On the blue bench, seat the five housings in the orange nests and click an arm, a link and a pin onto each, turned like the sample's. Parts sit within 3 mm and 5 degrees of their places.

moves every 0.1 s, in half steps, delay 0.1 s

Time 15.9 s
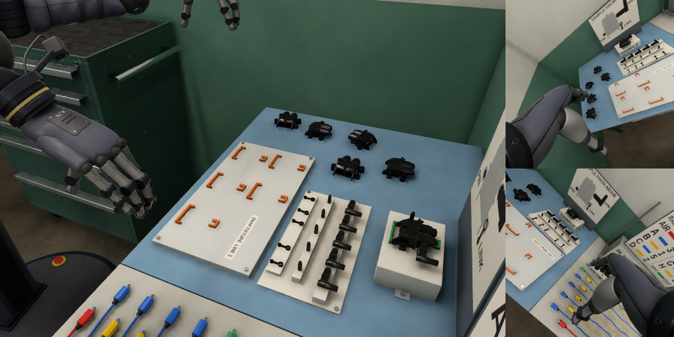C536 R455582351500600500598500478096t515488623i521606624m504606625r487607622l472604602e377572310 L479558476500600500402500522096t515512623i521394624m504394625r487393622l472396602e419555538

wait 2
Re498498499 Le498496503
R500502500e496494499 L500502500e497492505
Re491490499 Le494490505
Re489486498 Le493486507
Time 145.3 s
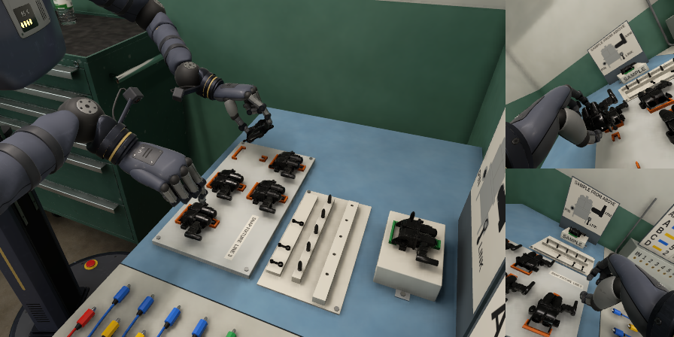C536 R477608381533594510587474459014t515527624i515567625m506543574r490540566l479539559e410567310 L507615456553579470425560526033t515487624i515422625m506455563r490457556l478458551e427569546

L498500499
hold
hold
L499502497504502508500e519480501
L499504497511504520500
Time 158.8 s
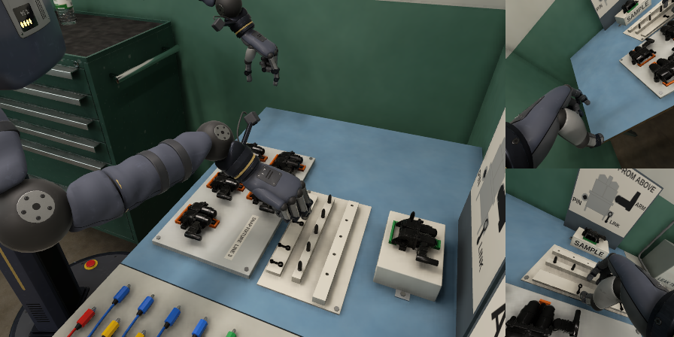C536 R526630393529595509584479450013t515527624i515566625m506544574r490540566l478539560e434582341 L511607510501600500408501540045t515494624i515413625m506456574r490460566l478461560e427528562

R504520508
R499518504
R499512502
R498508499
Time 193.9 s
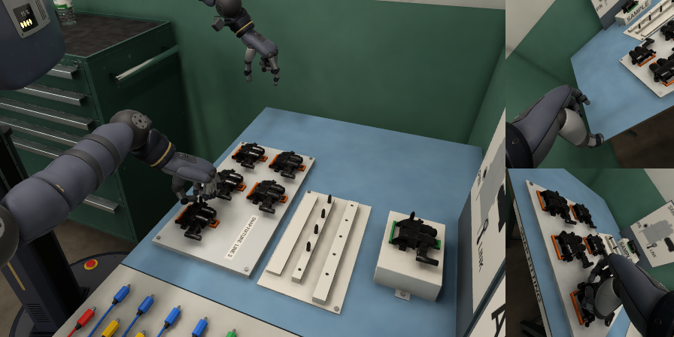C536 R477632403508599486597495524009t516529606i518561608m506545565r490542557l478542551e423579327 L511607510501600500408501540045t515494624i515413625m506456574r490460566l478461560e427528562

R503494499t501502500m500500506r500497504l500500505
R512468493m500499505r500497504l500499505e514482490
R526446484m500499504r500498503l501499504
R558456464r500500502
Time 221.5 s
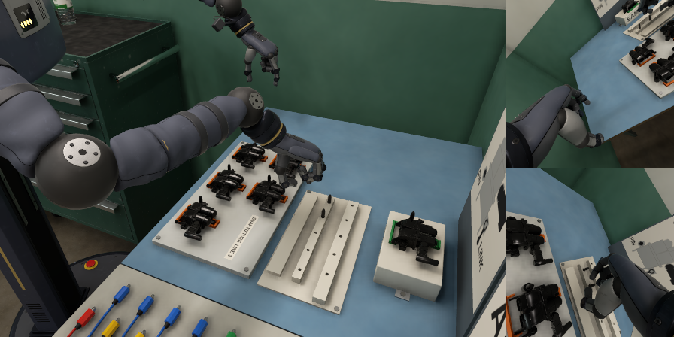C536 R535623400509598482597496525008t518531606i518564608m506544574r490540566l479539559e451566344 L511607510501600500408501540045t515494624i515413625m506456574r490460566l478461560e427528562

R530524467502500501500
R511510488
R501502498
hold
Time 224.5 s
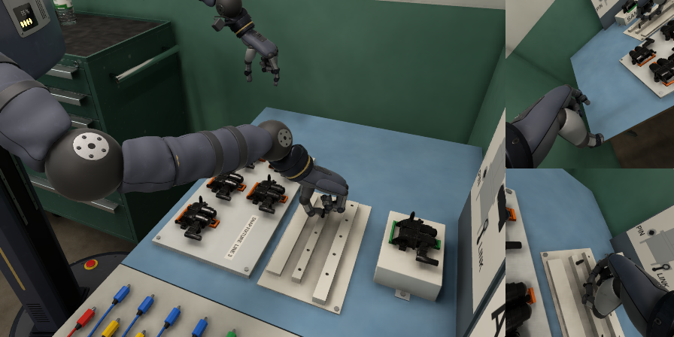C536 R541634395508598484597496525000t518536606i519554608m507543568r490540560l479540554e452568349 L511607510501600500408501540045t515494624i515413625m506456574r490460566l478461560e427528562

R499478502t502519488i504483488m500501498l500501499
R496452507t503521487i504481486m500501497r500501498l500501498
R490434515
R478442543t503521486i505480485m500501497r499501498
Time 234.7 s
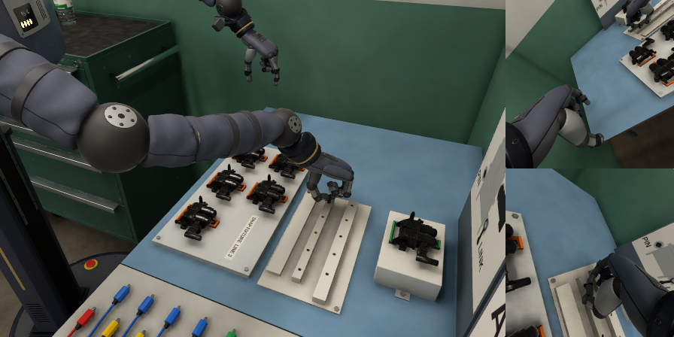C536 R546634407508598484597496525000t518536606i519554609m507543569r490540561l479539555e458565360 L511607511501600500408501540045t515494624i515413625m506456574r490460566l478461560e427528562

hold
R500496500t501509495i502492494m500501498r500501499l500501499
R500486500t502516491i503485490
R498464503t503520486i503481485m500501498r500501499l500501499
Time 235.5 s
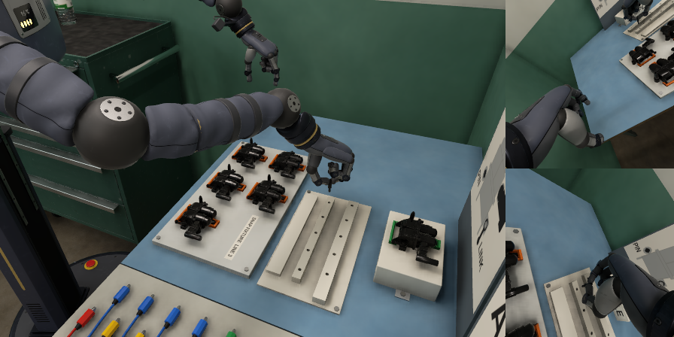C536 R544622414508598485597496525000t518537606i519554609m507545564r490541557l478541552e460561359 L511607510501600500408501540045t515494624i515413625m506456574r490460566l478461560e427528562

R462492605
R462498605r499501499e508506563
R462500602501500498500e506504567
R462502602e501506573
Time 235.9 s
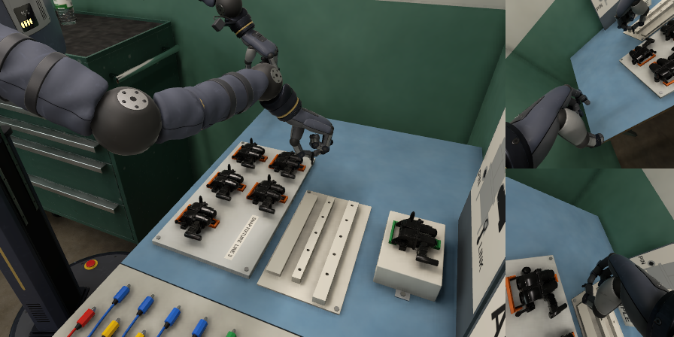C536 R536620437509598485597495525000t518537606i519554609m507545563r490542556l478542551e462562372 L511607511501600500408501540045t515494624i515413625m506456574r490460566l478461560e427528562

R462508602e497508580
R468520587e494510573
R479538556e495504554
R489540527e498498532
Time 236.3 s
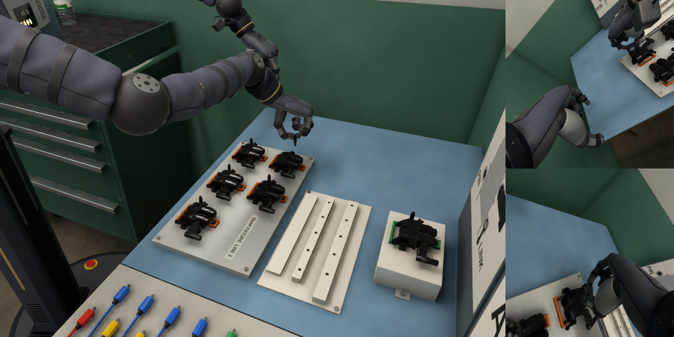C536 R529625455509598485597495525000t518537606i519554609m507545563r490542556l478542551e461564386 L511607511501600500408501540045t515494624i515413625m506456574r490460566l478461560e427528562

R498522506501500498500e501496513
R500504500
hold
R500498500
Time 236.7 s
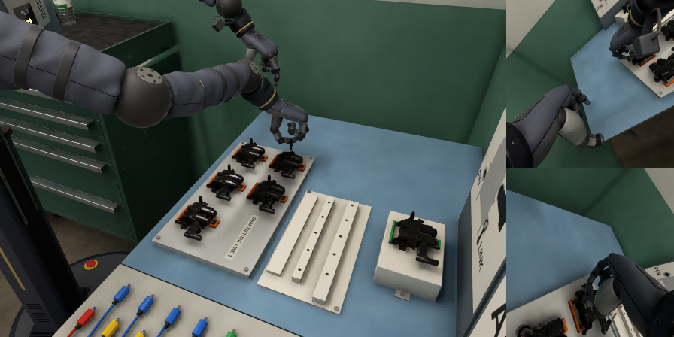C536 R529628455509598485597494525000t518537606i519554609m507545563r490542556l478542551e461563388 L511607510501600500408501540045t515494624i515413625m506456574r490460566l478461560e427528562

R498500496
R494500491
R490502486502500501500
R490502486
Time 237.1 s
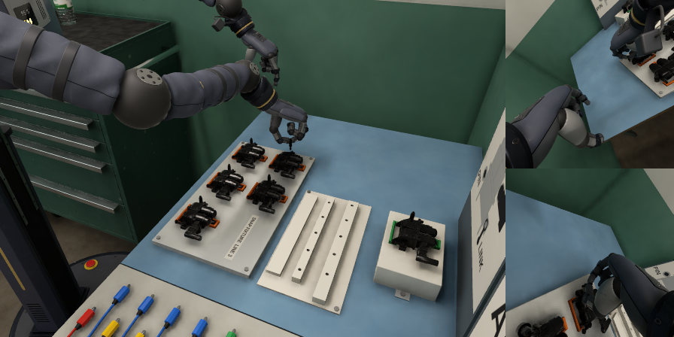C536 R528628454509598485597494525000t518537606i519554609m507545563r490542556l478542551e461564385 L511607511501600500408501540045t515494624i515413625m506456574r490460566l478461560e427528562

R495502489501500503500
R498502496
R498504499
hold
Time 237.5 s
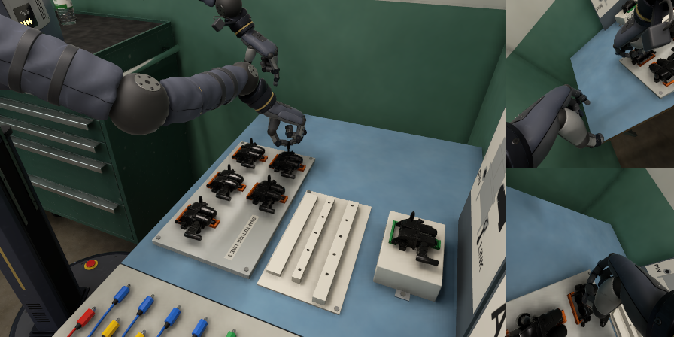C536 R527628453508599486597496525000t518537606i519554609m507545563r490542556l478542551e460564384 L511607511501600500408501540045t515494624i515413625m506456574r490460566l478461560e427528562

R498504499
R500504500
R500506500
R500506500
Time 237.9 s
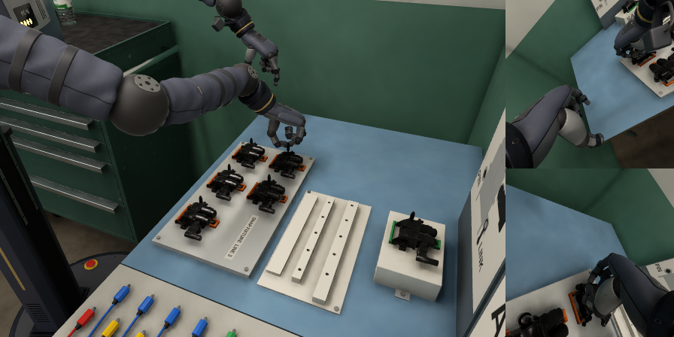C536 R527629453508599486597496525000t518537606i519554609m507545563r490542556l478542551e460565384 L511607510501600500408501540045t515494624i515413625m506456574r490460566l478461560e427528562

hold
R500504500
hold
hold
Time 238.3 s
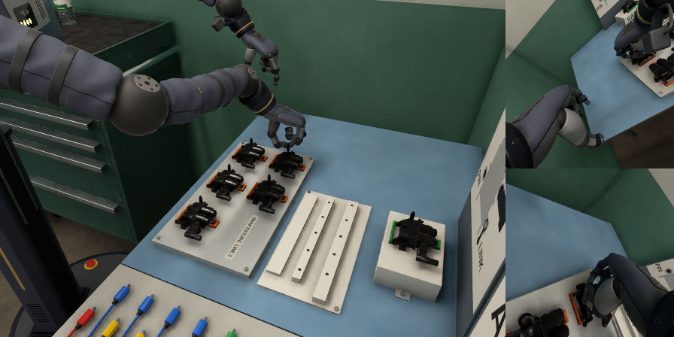C536 R527630453508599486597496525000t518537606i519554609m507545563r490542556l478542551e460565384 L511607510501600500408501540045t515494624i515413625m506456574r490460566l478461560e427528562

R500508500
R500512500
R498516499
R498516499
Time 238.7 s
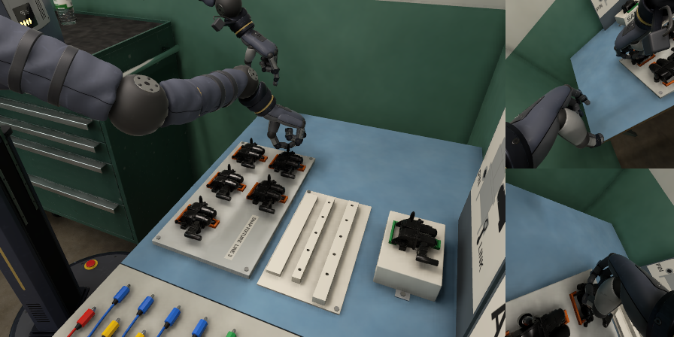C536 R527631453508599486597495525000t518537606i519554609m507545563r490542556l478542551e460565385 L510607510501600500408501540045t515494624i515413625m506456574r490460566l478461560e427528562

R498518499
R498522499
R498524499
R499522497t503520488i505479484r500501499
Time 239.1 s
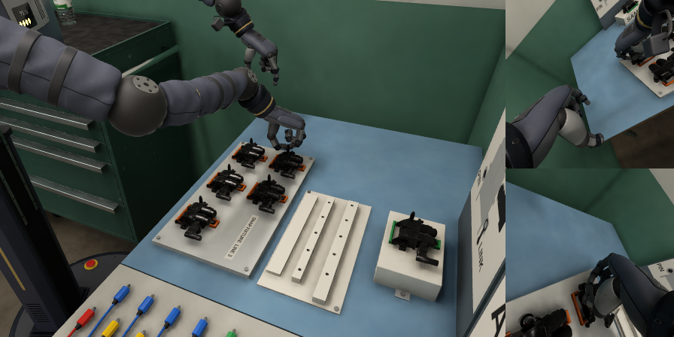C536 R527632453509599486597495525000t518537606i519554609m507545563r490542556l478542551e459566385 L510607510501600500408501540045t515494624i515413625m506456574r490460566l478461560e427528562

R498518499
R498520499
hold
hold
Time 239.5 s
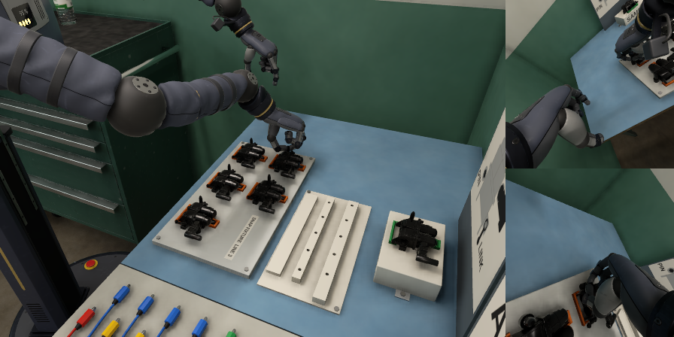C536 R527633453509599486597495525000t518537606i519554608m507545563r490543556l478542551e459566386 L510607510501600500408501540045t515494624i515413625m506456574r490460566l478461560e427528562

R498510499t501511495i502488493
R498500499t500501500i500499500
R498496499t500498500i500501500
R500494500t500497500i499503500
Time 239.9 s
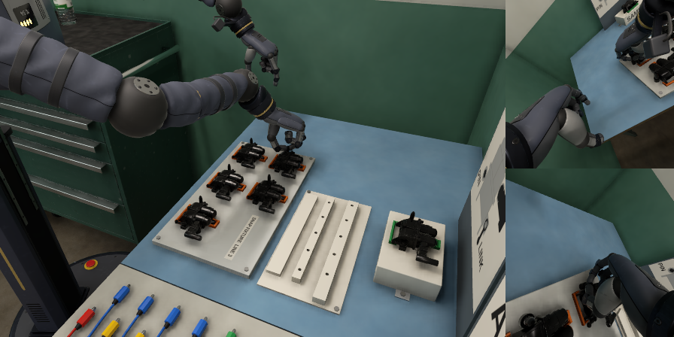C536 R527632453508599486597496525000t518535606i519555609m507545563r490543556l478542551e459566385 L511607511501600500408501540045t515494624i515413625m506456574r490460566l478461560e427528562

Rt500496500i499504500
Rt500493501i499509499m500499503r500499502l500499501
Rt500497500i499507499m500499506r500497503l500500503
Rm500500506r500499505l500499503
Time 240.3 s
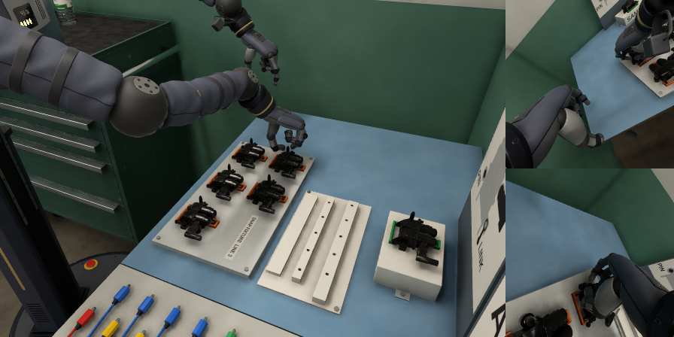C536 R527632453508599486597496525009t518530607i518563608m507544566r490542557l478541552e459566385 L511607511501600500408501540045t515494624i515413625m506456574r490460566l478461560e427528562

R500494500t499497500i499504500m500500506r500499503l501498506
R498464499t498489501i498511500m500500505r500499506
R493432496500502500500t498488502i498512500m500500504r500499505l500500503e516474472
R471414485503510502500t498491501r500500504l500500502e517472454
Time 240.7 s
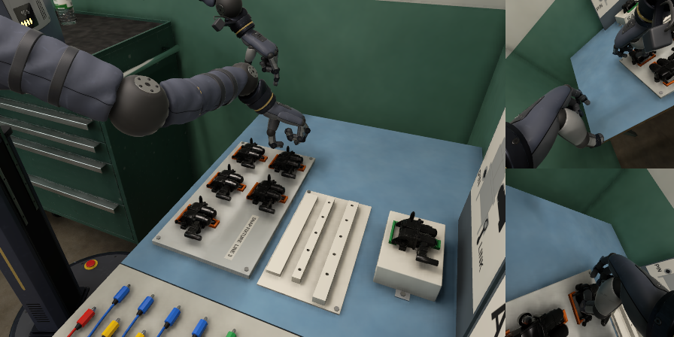C536 R526622452508599486597495523025t516519608i516575608m507544573r490540565l478540558e461563382 L511607511501600500408501540045t515494624i515413625m506456574r490460566l478461560e427528562

R444414472505518503500t499496499e510482442
R423426460508524503500e501496438
R411442454509528504500t501499499e492506441
R403452451508530506500e487512448
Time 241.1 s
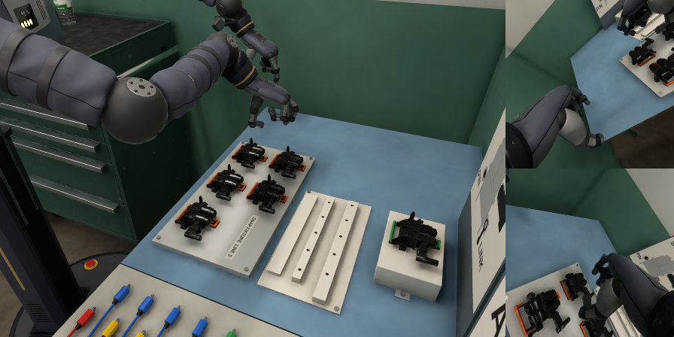C536 R509607444504600492600496505028t516517607i516577608m507544574r490540566l478539559e462562369 L511607510501600500408501540045t515494624i515413625m506456574r490460566l478461560e427528562

R400454451508532506500e484516455
R400456451509532504500e483518462
R402456453509530504500e483518469
R415462457508526503500e486516478
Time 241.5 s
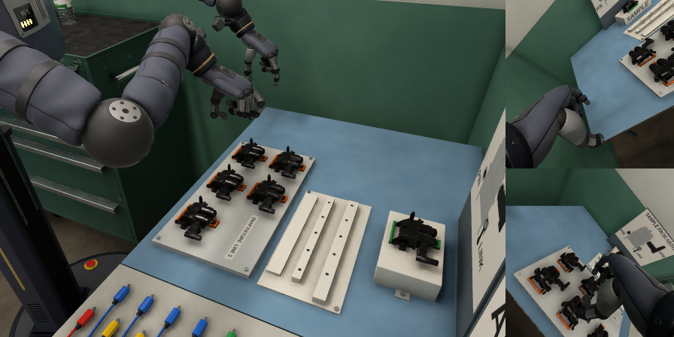C536 R490599435502600498599498485029t516517607i516577608m507544574r490540566l478539559e458565360 L511607511501600500408501540045t515494624i515413625m506456574r490460566l478461560e427528562

R433472467505522503500e488514489
R464486482
hold
R498502499
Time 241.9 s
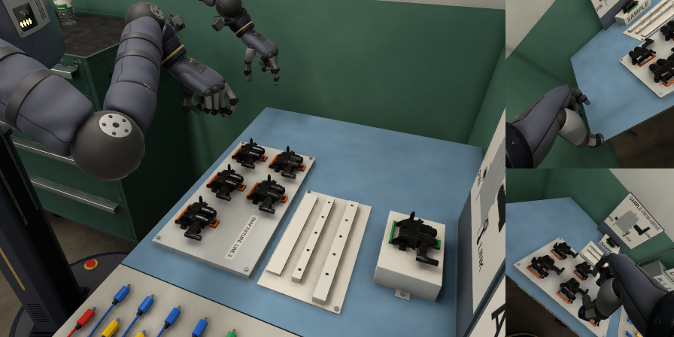C536 R481595431501600500597499476029t516517607i516577608m507544574r490540566l478539559e456567358 L511607511501600500408501540045t515494624i515413625m506456574r490460566l478461560e427528562

hold
hold
hold
hold
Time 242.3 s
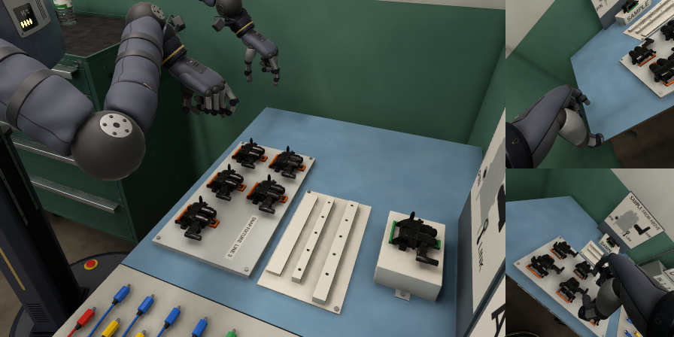C536 R481595431500600500597500476029t516517607i516577608m507544574r490540566l478539559e456567358 L511607510501600500408501540045t515494624i515413625m506456574r490460566l478461560e427528562

hold
hold
hold
hold
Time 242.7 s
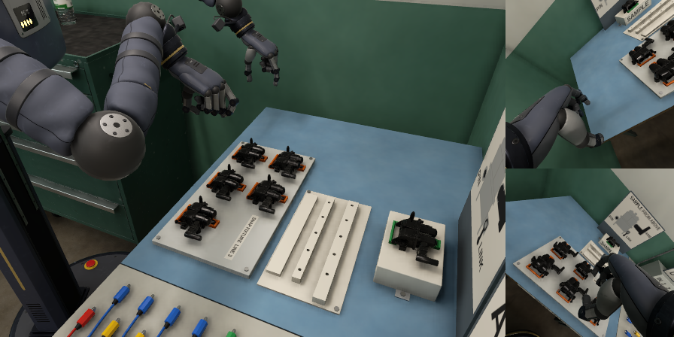C536 R481595431500600500597500476029t516517607i516577608m507544574r490540566l478539559e456567358 L511607511501600500408501540045t515494624i515413625m506456574r490460566l478461560e427528562

hold
hold
hold
hold
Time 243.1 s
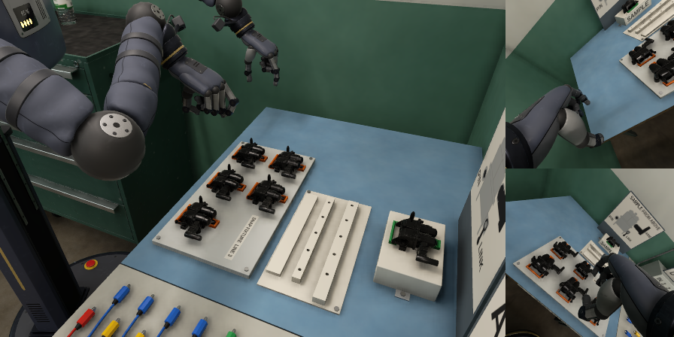C536 R481595431500600500597500476029t516517607i516577608m507544574r490540566l478539559e456567358 L511607510501600500408501540045t515494624i515413625m506456574r490460566l478461560e427528562

done
